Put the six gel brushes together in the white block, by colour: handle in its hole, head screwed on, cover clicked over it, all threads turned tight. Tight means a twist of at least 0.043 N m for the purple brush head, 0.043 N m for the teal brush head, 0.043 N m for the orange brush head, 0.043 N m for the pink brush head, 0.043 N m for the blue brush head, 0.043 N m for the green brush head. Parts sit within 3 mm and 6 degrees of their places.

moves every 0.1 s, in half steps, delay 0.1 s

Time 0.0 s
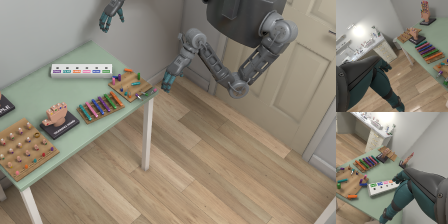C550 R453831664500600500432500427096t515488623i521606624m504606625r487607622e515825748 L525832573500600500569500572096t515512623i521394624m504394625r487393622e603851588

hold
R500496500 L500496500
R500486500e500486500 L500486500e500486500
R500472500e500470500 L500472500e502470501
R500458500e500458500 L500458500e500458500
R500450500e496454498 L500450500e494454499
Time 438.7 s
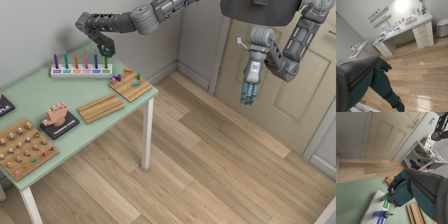C550 R443861641489599498599511510010t515535624i524561625m506560624r489542556e491771599 L593799530500600500521500598096t515512623i521394624m504394625r487393622e651818585

R499500502500388500500
R497498501502388501500t500498500m500501500r500499504e568512440
R500500500502388501500r501498506
R501500498502388501500t500497500i500501500m500501501r501498508
R500500500502390501500m500501501e565502456
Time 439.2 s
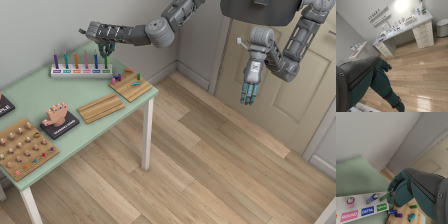C550 R443861641494599489545512589013t514533624i524561625m506561624r490541560e507776584 L593799530500600500521500598096t515512623i521394624m504394625r487393622e651818585

R500498500502392501500r500500504e547484464
R497498501503406499500e518458473
R500500500503422499500
R498500499500430500500r500500501
R502502501500432500500
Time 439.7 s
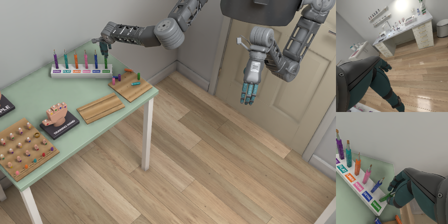C550 R443861641503599489464511593015t514532624i524562625m506562625r490540565e517770576 L593799530500600500521500598096t515512623i521394624m504394625r487393622e651818585

R501500503502434501500
R500500500503434499500
R500500500500428500500
R500500500500416500500
R500500500500402500500
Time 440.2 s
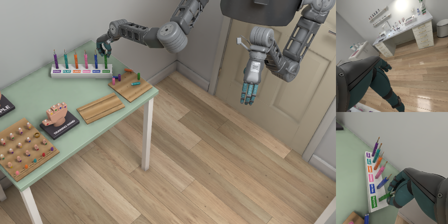C550 R443861641508599493417510555015t514532624i524562625m506562625r490540566e520774576 L593799530500600500521500598096t515512623i521394624m504394625r487393622e651818585

R499502497500394500500
R499500497500400500500
R499500497500436500500
R501500498497474501500
hold
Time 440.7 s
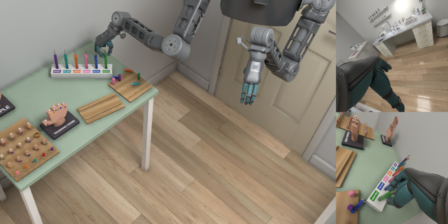C550 R443860642509600502402509485015t514532624i524562625m506562625r490540566e526798587 L593799531500600500521500598096t515512623i521394624m504394625r487393622e651818585

R500500500498500499500
Rt501503500i500496500m500495500
R498500499500502500500
R500502500500504500500t501503501i500496500
R500502500500508500500t500503501i500497500e497490492
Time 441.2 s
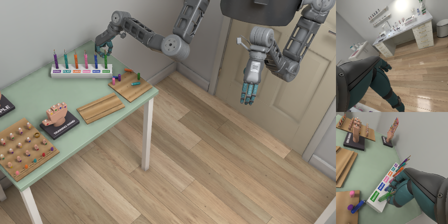C550 R442860641509600501402509485010t515534624i524559625m506557625r490540566e526799587 L593799530500600500521500598096t515512623i521394624m504394625r487393622e651818585

R500502500500518500500t500501500i499499500e496480485
R500500500500554500500t501506498i499498499m500497499r500500498
R502500501498590499500t501505498m500498499r500500497
R501500498500604500500t501505498
R499498502500602500500t501506498i499497499m500498499r500500497
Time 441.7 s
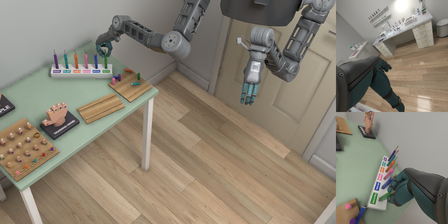C550 R443861642509599495405510530007t515535624i524559625m506556625r490540564e525790581 L594799530500600500521500598096t515512623i521394624m504394625r487393622e651818585

R499498502500588500500t501507498i499496499m500497499r500500497
R499500502501572498500t502508497m500497498
R500500500503564499500i499495498r500500497
R498500499502562501500t502509497i499494498m500496498
R500498500500564500500m500496499r500501497e505520502
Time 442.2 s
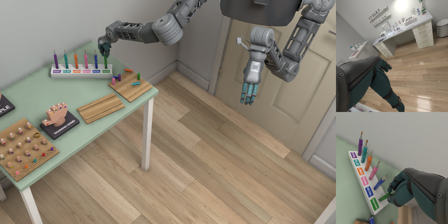C550 R443861641506599490443511581006t514536623i523558625m506555624r490540560e515765576 L593799530500600500521500598096t515512623i521394624m504394625r487393622e651818585

R501498503500566500500t502505499i500496499m500498500e518552504
R503500503500572500500t502507499i500495499m500497500r500501498e518566510
R502502501500586500500t502508498m500497499r500501498
R500500500500602500500t502510497i499494498
R500498500500610500500m500497498r500501499
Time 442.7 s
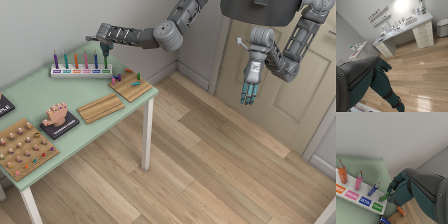C550 R443861641498599489511511599005t515536624i524558625m506555625r490542556e516775578 L594799530500600500521500598096t515512623i521394624m504394625r487393622e651818585

R502500501500612500500t502510497i498493498m500496498e433494549
R502500501497612501500
R500500500497612501500
R500500500498612499500e431480562
R500500500498612499500
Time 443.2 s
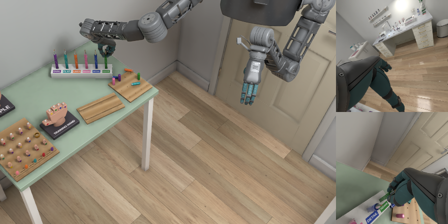C550 R443861641490599495589511545005t514536624i524558626m507554625r490543556e500775590 L593799530500600500521500598096t515512623i521394624m504394625r487393622e651818585

R499500497497612501500
R499502497499606502500e458472547
R500502500497568501500
R500500500497528501500
Rt503507498i499495498m499498499
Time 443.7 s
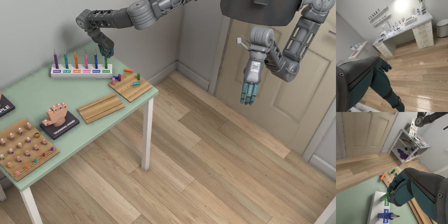C550 R443861641490599503594511468005t514536624i524558626m507554625r490543556e488769602 L593799531500600500521500598096t515512623i521394624m504394625r487393622e651818585

hold
hold
R498500499500498500500t501503499i499497499m500499500
R498500499500494500500t499500500i499500500m501500500
R497500501500468500500t500498500i500502500m501503500
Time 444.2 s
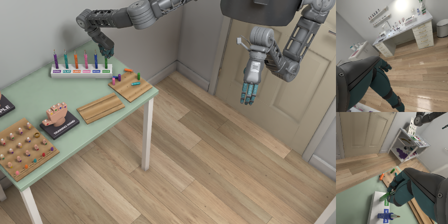C550 R443861641490599503594511468006t515535624i524558626m506555625r490543556e488768603 L593799530500600500521500598096t515512623i521394624m504394625r487393622e651818585

R499500502500428500500t500496500i500504500m501504500
R500500500502400501500m500504500e541522452
R500500500502390501500t500499500
R500500500500390500500
R500500500501390498500e564518443
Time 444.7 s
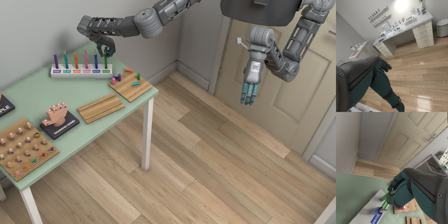C550 R442861641489599495591512539014t514532624i524562626m506559625r490543556e495773594 L593799530500600500521500598096t515512623i521394624m504394625r487393622e651818585

R500500500502390501500m500502500r500499503
R498500499502390501500t500499500r500498506e567506446
R500500500502390501500m500502500r500497507
R500500500500390500500r500499506
R500498500502400501500r500500505e540482468
